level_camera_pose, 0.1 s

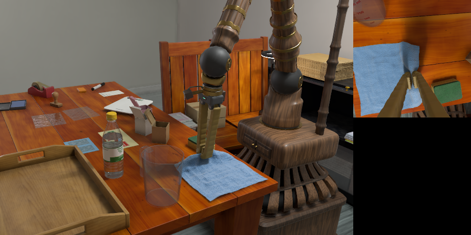R 109 537 1086, -5 100 7, -54 -9 84, 2. Camera 1350, 1 36 93, 100 -3 0
R527634521495600507446491584002

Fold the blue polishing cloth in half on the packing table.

R531626516489598518447478582000
